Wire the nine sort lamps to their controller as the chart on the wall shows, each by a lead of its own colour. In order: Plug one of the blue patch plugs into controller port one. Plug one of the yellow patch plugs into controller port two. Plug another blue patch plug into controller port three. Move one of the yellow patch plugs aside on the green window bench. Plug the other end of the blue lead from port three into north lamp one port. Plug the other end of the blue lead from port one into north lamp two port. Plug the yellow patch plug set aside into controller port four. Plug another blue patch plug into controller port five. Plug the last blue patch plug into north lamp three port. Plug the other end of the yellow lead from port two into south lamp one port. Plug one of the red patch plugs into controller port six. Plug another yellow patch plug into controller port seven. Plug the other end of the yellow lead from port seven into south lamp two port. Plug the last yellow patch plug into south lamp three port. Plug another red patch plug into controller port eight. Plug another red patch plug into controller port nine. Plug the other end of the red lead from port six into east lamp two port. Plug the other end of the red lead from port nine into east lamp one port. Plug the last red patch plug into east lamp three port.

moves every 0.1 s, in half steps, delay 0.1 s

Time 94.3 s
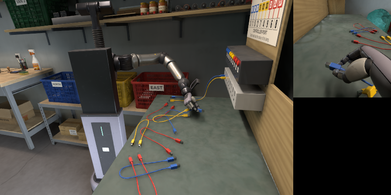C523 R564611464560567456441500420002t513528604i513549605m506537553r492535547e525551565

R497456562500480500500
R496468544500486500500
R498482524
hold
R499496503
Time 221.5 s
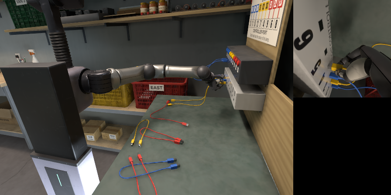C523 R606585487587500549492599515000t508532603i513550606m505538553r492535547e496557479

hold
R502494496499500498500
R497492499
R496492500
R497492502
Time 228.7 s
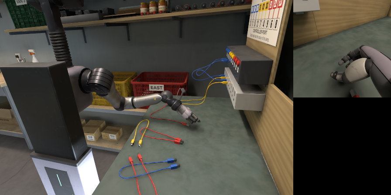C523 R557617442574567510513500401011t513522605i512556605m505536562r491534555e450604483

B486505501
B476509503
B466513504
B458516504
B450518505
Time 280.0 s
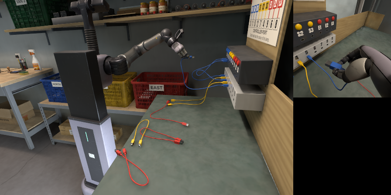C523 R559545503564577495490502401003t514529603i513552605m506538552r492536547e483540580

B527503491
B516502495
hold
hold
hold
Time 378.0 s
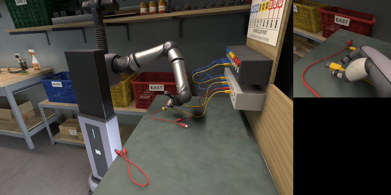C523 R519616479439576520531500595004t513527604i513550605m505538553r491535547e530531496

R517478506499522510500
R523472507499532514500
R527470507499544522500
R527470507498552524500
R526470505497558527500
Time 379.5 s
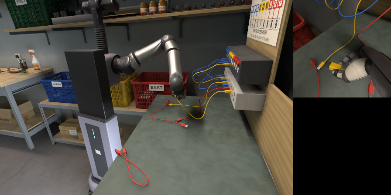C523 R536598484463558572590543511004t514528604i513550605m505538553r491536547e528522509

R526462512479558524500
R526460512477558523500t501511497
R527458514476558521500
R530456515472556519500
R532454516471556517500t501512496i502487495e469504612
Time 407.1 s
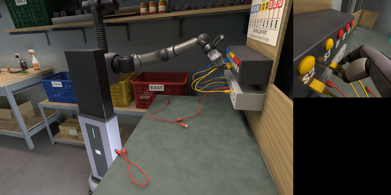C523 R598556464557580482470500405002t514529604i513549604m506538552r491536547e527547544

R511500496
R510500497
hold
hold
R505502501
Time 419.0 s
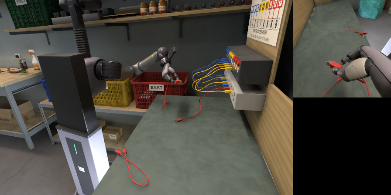C523 R534568471569564465434533432000t517531604i513550605m505537553r491536547e468570543

R497368546529496462500t499512495i503486494m500501499e496410514
R500368544529494462500t498509497i502489496e497410511
R501368541528492465500e496410505
R500368539528492465500e497414499
R499368533529490467500e496406493
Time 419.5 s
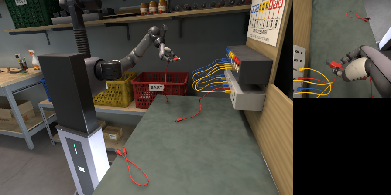C523 R535537482587546481452566442002t516530604i514551605m505538552r491537547e466548546

R498372524530490468500e496408489
R493384500531488470500e500406481
R489398469531486470500
R483420431532484472500
R476442400533484473500t501512496i502487496e508392451
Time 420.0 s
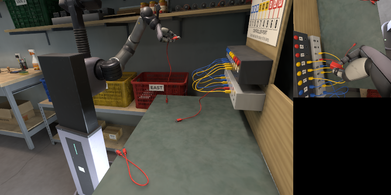C523 R535512484596528497473586456002t515530604i513551605m505538552r491537547e466527541

R472464377533484478500t501515494i502485494e515388435
R470482367533484481500t502517493i503482493e505378418
R471498361531484482500t502519492i504479491e488370400
R471512361532484483500t502521490i504477489e471366380
R471522361533486485500t502524488i504475487e476378361
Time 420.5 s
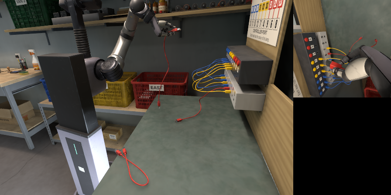C523 R530506458598512514492597476001t516531604i513551605m505538552r491537547e466501523

R472528363534486487500e487398345
R474532366533486490500t501523489e499422338
R478538376532486491500e507446340
R481542397525488492500e517470364
R485544423520492495500e517486395
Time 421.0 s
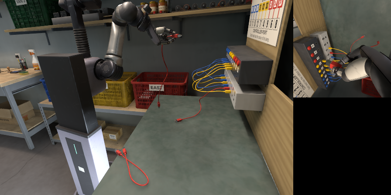C523 R525512430597499526501600500000t517532603i514551605m505538552r491537547e466485491

R491542457512496497500e514496434
R495540480t500516493i503481492
R497536495502500499500t499508497i501489496
R498532501
R498528504t499509497
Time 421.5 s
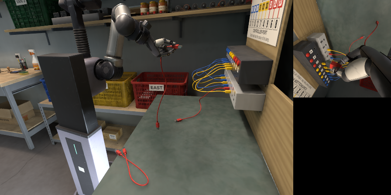C523 R523521422596495529503600508001t517531604i514551605m505538552r491537547e467484481

R498528504t498511497i502487496
R498528504
R499532503
R505542504e517506490
R511552507e537512492
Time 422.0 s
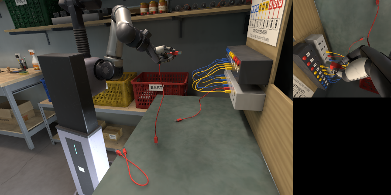C523 R523528422596495528503600508002t514530604i513551606m505538552r491537547e468484480

R529562513e563524500
R547568521e585538510
R571568530e587546518
R588564534e572542520
R595560539e553534515
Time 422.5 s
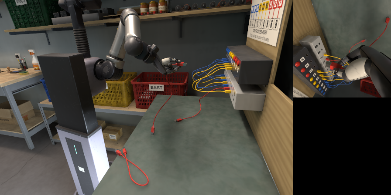C523 R532541425596495529503600508002t514530604i513551606m505538552r491537547e483491482

R595562539t500513495i502485494e541528511
R591568539t500516494i503482493e538528505
R585578538t501518493i504480492e540530497
R578586537t501521491i504477490e541532490
R571594537t502524489i505475488e542534484
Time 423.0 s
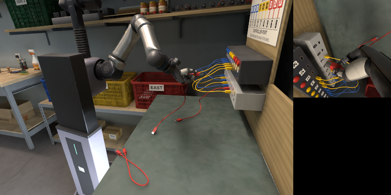C523 R552556433596495528503600508001t514531604i513550605m505538552r491537547e492498483

R568598536e543540479
R565600536e544544476
R566594533t502523489e543546475
R567586530t502522490i505477489e540546477
R569566526
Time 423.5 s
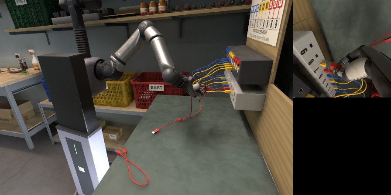C523 R567577440596495528503600508001t514531604i513550605m505538552r491537547e501506478

R571548521t502521491i504478490
R567524516t502520491
R560510511
R546500507i503479491
R531498505t501514495i502484494
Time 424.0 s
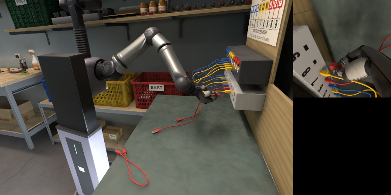C523 R581585443596495528503600508001t514531604i514550606m505538552r491537547e506513475

Rt500508498i501490497
Ri500489496
hold
Ri500490497
Rt500509497m500500501
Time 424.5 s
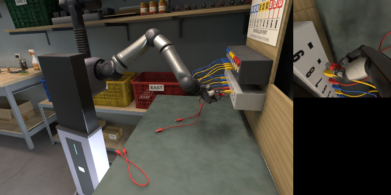C523 R584585444596495528503600508002t513529605i513550605m505538552r491537547e506513475

hold
hold
Rt501508498i502491497m500499501r500499501
R499498503t501507498
hold
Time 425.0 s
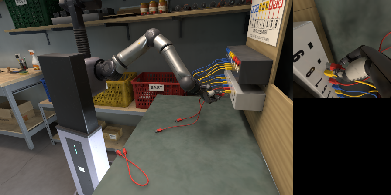C523 R584585444596495528503600508002t513530605i513551606m505538553r491536547e506513475

Rm500500501
hold
hold
Rt501509497i501491497
hold
hold
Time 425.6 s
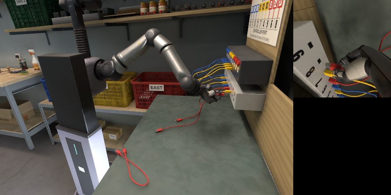C523 R584585444596495528503600508002t513530604i514551606m505537554r491536548e506513475

Ri501490497m500500499
Rt501510497i501489497
Rr500501499
hold
R500498500t501509498i502490497
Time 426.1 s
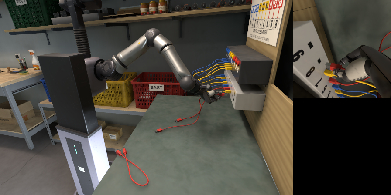C523 R584585444596495528503600508002t513530604i513551606m505537553r491536547e506513475

R505498497503500505500t500508498i501491497
R512496493507502512500m500500501r500499501
R516496488509504515500t501507498i501492498r500499502
R518494487510504517500t501506498i501493498m500500502
R514496489m500500503r500499502
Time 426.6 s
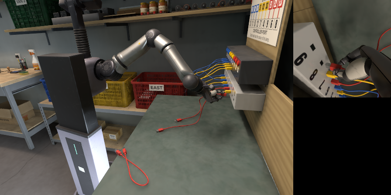C523 R587585442596501527496599512002t512530605i513551606m505537554r491536548e506514474

R510496494r500499502
R506498499
R504498502
R503498505
R501498506
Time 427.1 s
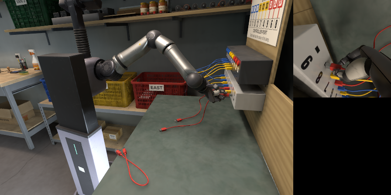C523 R589585441596503526493599514002t512529605i513551606m506537556r491535550e507515473

R502498503
R501498502498498501500
R501498495498488501500
R499498491500476500500
R498498485500466500500
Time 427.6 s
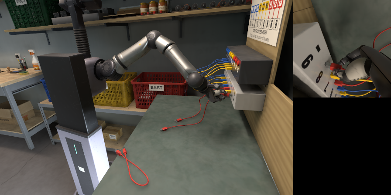C523 R590585441595504532492599513002t512529605i513551606m506537556r491535550e508517472

R500498484500462500500
R501498486500472500500
R502498492500484500500
Rt501507498i502491497
Rt501509498i502490497m500500499r500500499
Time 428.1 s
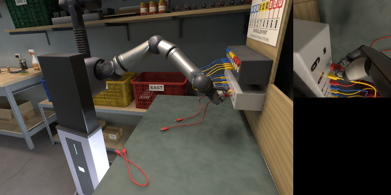C523 R589585439587504548489599511002t512530604i513551606m506537556r491535550e509522465

Rt502510497i502489496m500500498r500501498
Rt502512496i502486495
Rt502513496m500500498r500501498
Rm500500498
hold
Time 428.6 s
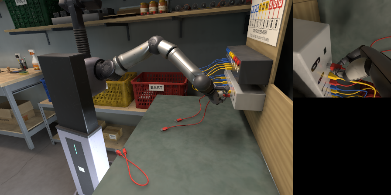C523 R589585439587504549489599511001t512530605i513551606m506537554r491536548e509522465

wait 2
Rt503520492i503479491m500500501
Rt505531484i506468483
Rt506537477i507462475
Rm500500499
R501496502t507534480i506464477
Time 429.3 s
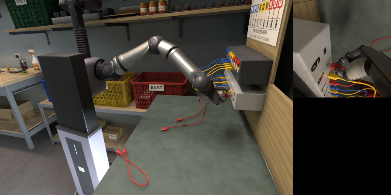C523 R590585439587504549489599511000t511532604i514550606m506537554r491536548e509522465

Rt506527486i505470484m500501498r500501499
R500496504t505520491i504476489r500501498
Rt505522491i504475489r500501499
R504498502t505526488i505472486
R507498500t506529485i506469483
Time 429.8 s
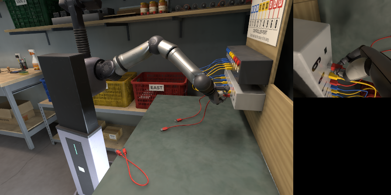C523 R590585439587504548489599511000t510531604i513551606m506538552r491537546e509522465

R511498498t507532482i507466480
R511498498t508535479i508463476r500499500
R511496498t508536478i508461474
hold
R505496501t509535478i509461474
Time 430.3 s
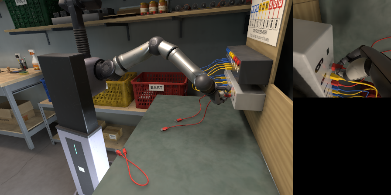C523 R591585438587504548489599511000t509533604i513551606m506538552r491536546e510523464

hold
hold
hold
hold
hold
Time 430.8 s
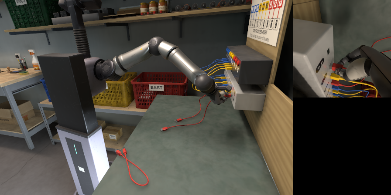C523 R591585438587504548489599511000t509534603i513551606m506538552r491536546e510523464

R505496501
R508494502
R512494500
R518494499
R522494498t510533480
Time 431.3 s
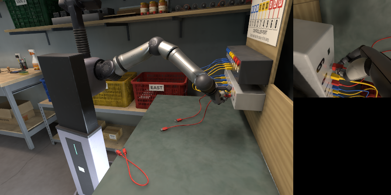C523 R591584438587504549489599511000t508534603i513552606m506538552r491536546e510523464

R524494497
R527494498
R527494498501500497500t511532480
R525496499
hold
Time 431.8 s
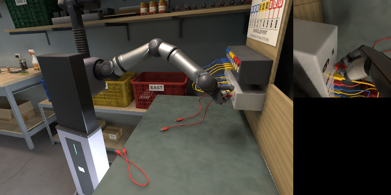C523 R593584437587504549488599512000t504538601i512555606m506538552r491536546e510526462

hold
hold
hold
R514498504t511523488i507465483
R509498504t504508497i502487497
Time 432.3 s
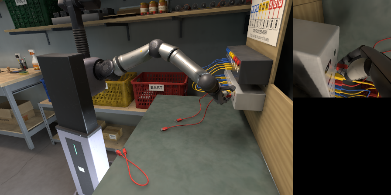C523 R594584437587504549488599512000t503538601i512555606m506538552r491536546e510526462

R505498504t500499500i500501500
R501498502t501498500i500502500
R498498504t501497500i500503499
R490498503t501497500i500504499
R486498504497500499500t506489502i500503499m500501503r500499504
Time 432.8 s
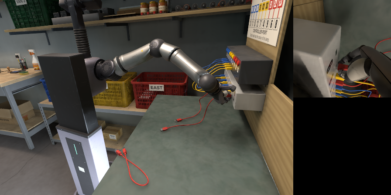C523 R594584437587503549489599512001t502535601i512558606m506538552r491536546e510524463

R482500506494502501500t508488503i500499500m500498506r500499505
R478502511492504502500t508491503i500497500m500499506r500500506e499484526
R471504515490504503500i500496500m500498507r500499505
R470502516489504502500t503499501r500499504
R473502514490504503500
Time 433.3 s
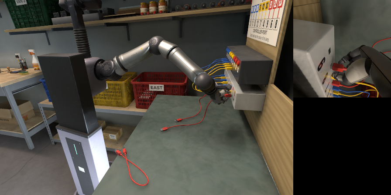C523 R590584438588507547489599508011t511523604i512557606m506537559r491535553e509520468

R483502510m500500502
Rr500500501
hold
R497498502
hold
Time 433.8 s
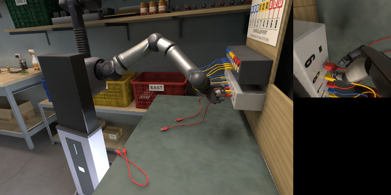C523 R587585440589509545487599504010t512523605i512556606m506536562r491534555e509519470

hold
R498498501
R498496501t501505500i501493500
R498494501
R499492503t500505500i501493500
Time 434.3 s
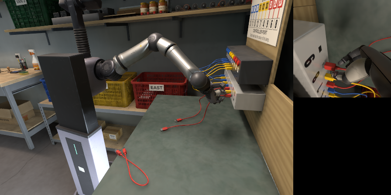C523 R587585440589509545487599504007t512525605i513553606m506536562r491534555e509518470

Rt500505500i500495500
R501494502t500503499i501494498
R503494501t501514495i503483493m500500498r500500498
R507494500t500502500i500498499m499500500r500499500
R511494498i500497499
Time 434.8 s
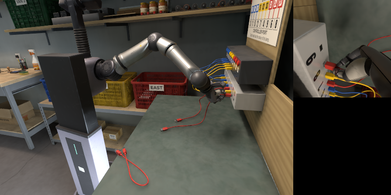C523 R587584440589509545487599504000t512532604i513547605m506536561r491534555e509518470

R515494498t501507497i502489496m500500499r500500499
R519496496t503516493i504479491m500500497r500500498
R523498496t503516493i504478491
R527498495i504479491m500500497r500500498
Rt503515494i504477490m500500497r500500498
